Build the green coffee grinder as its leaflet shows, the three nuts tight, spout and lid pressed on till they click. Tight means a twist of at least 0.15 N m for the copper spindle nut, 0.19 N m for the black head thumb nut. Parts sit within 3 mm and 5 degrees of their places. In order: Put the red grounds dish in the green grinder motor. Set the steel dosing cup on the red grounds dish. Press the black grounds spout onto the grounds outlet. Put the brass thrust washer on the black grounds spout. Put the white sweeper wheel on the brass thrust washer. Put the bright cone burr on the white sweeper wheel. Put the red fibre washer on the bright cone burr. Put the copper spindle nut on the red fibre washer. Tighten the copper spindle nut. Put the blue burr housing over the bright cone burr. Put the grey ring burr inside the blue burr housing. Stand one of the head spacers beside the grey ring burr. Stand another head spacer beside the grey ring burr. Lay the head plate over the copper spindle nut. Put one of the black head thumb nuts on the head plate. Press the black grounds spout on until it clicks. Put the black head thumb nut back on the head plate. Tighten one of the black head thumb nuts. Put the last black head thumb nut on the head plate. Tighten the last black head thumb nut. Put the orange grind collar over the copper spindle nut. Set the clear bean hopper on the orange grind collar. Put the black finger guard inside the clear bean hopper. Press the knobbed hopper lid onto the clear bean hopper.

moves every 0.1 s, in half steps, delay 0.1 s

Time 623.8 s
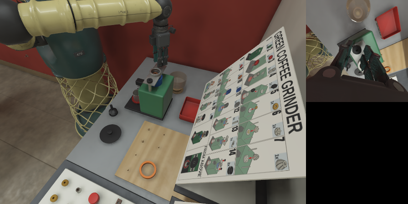C548 R504615420500600500555500416033e400546361

R500500503500400500500e508540486
R499500502499402502500e507538488
R500500500498402499500
R500500500498402499500e506534489
R500500500500400500500
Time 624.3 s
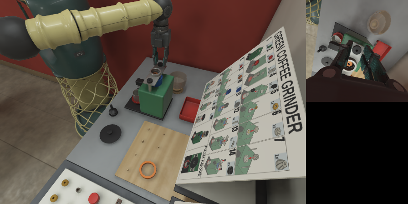C548 R504614421500600500600500495033e402556358

R500502500500402500500e506532492
R500502500500402500500e506532492
R499500502500402500500e505528494
R500500500500400500500e508528496
R500500500500400500500e504524495
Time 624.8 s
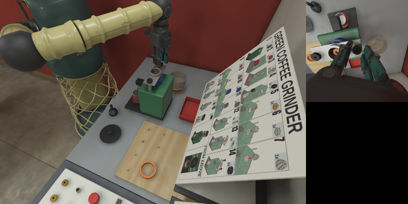C548 R504615421500600500563500578033e403564356

R500504500500412500500e505524497
R499516502498436499500
R502522501498460499500
R500514500500482500500
Re501510498
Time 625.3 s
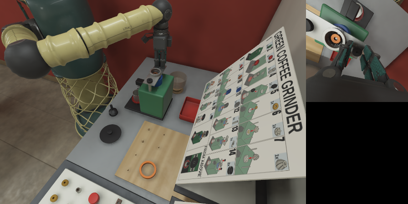C548 R504618421500600500515500599033e404569355

hold
R500500500500502500467
hold
hold
R500498500
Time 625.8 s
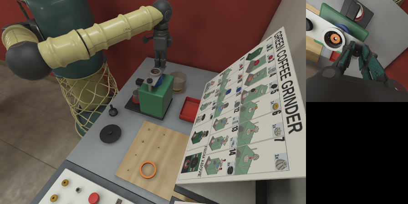C548 R504618421500600500516500599022e404570355

R500498500500516500500
R500498500500556500500e500488503
R500498500500590500500
R500498500500602500500e496474505
R500498500500606500500e496476505
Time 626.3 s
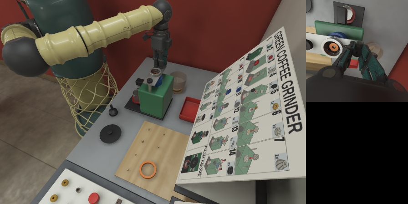C548 R504618421500600500567500574022e403566356

R500498500500606500500e495472506
R500498500500604500500e497470507
R500498500500604500500e497470507
R500498500500604500500
R500498500500604500500e494466511
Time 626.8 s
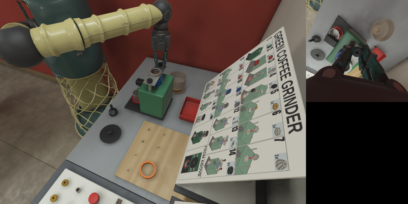C548 R504618421500600500599500484022e402557358

R500498500500604500500
R500498500500606500500e496466512
R502498501500606500500
R502498501500604500500e496464515
R502498501500604500500
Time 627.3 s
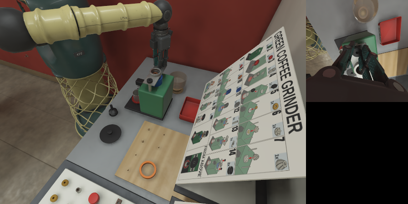C548 R504618421500600500540500408022e401548361

R500498500500604500500e493460518
R500498500500604500500
R500498500500604500500e494456523
R502498501500606500500e496458525
R502498501500604500500
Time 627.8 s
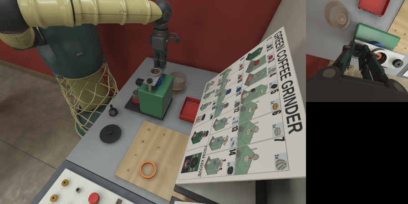C548 R504618421500600500445500416022e399536367

R500498500501604498500e495452532
R500498500500606500500e494454533
R500498500500606500500e496452537
R500498500500604500500e496450543
R500498500500604500500e497450546
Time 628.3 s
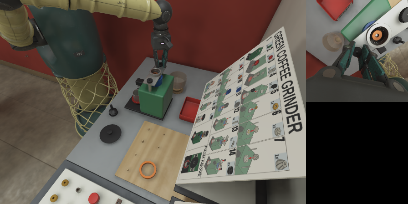C548 R504618421500600500400500500022e398523377

R500498500500604500500e497450552
R500496500500588500500e499458546
R500496500500548500500
hold
hold
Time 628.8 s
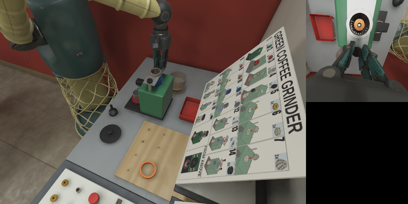C548 R504619421500600501418500558022e398515386

R500496500498500499514
R500496500500500500512
hold
hold
hold
hold
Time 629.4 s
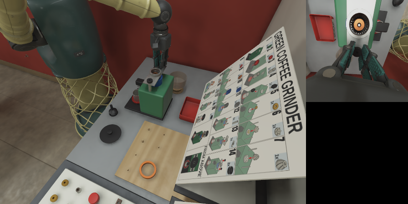C548 R504619421500600501418500558022e398515386

hold
hold
R502500501499498502500
R499490502499486502500
R499480502498472499500e493508484
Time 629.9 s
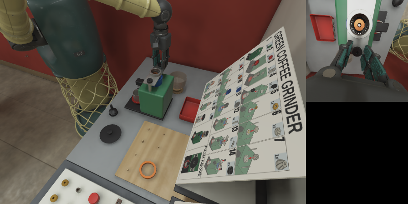C548 R504618421500600500417500556034e398515386

R500482500500444497500e493522467
R498494499500418500500e499538456
R501500498499404502500
R502502501499402502500e504548457
R499500502500402500500
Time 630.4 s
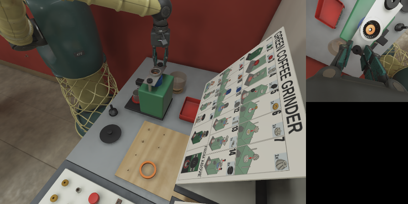C548 R504615421500600500400500492034e398524376

R498500499500402500500e503550461
R500500500500402500500
R502502501500402500500e507548469
R502500501499402502500e508546471
R500500500499402502500
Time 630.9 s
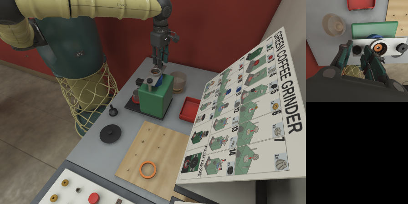C548 R504615421500600500448500415034e399537366

R500500500500402500500e505540478
R499500502500400500500e504548475
R500502500500400500500
R500502500500402500500e505538484
R500500503500402500500e507540485
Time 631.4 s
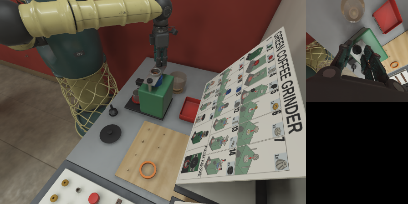C548 R504615420500600500538500408034e400548361

R500500500500402500500e508540486
R500500500500400500500
R500500500498402499500e506534489
R499500502498402499500
R500502500500400500500e506530492
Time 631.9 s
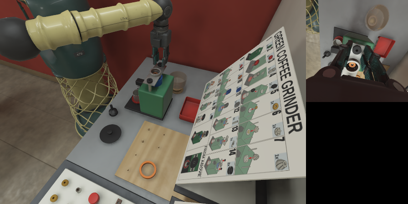C548 R504615421500600500597500476034e402557357

R500500500500400500500e508532493
R500500500500402500500e508534493
R500500500500402500500
R500500500500402500500e505524497
R499500502498402499500e508530496
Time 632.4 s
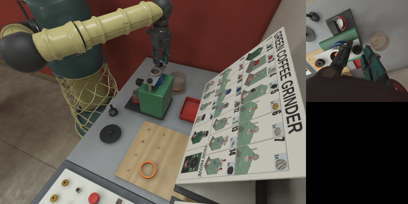C548 R504615420500600500576500564034e403565356

R500502500498402499500
R500510500500422500500e507524498
R500522503500448500500e505526497
R502520501500474500500e504518498
R500506500500490500500
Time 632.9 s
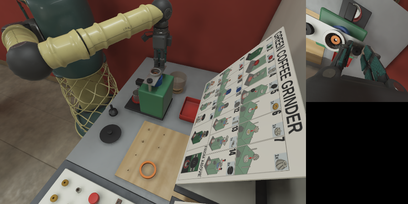C548 R504618421500600500517500599034e404571355

R499500502500498500500
R499500502500502500466
R500500500
R500500500500500500500
hold
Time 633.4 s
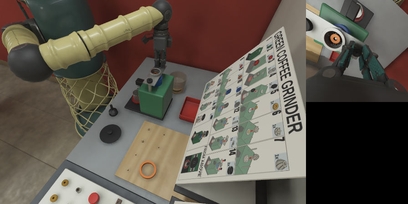C548 R504618421500600500516500599024e404571355

R500500500500502500500
R500500500500536500500
R500500500500578500500e497482503
R500500500500600500500e497482503
R500500500500604500500e495476503
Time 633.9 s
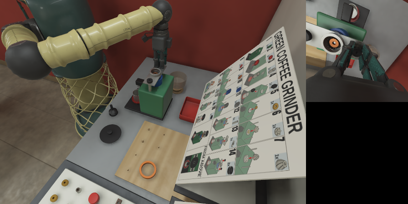C548 R504618421500600500552500586024e404568355

R500500500500604500500e496474505
R500500500500604500500e498476506
R500500500500604500500
R500500500500604500500e494466508
R500500500500604500500e497474507
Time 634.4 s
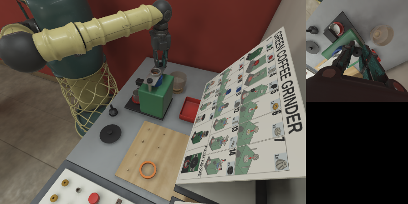C548 R504618421500600500600500504024e402560357

R500500500500604500500e497474507
R500500500500606500500
R500500500502606501500e496464512
R500500500502604501500e496468512
R500498500500604500500e496464515
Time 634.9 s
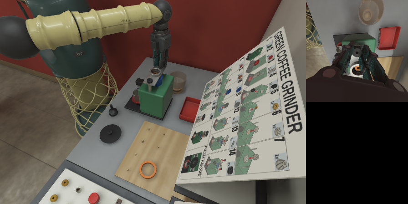C548 R504618421500600500557500418024e401551360

R500498500500604500500e496466515
R500498500500604500500
R500498500500604500500e495456522
R500498500500606500500e495458522
R500498500500606500500e496456525
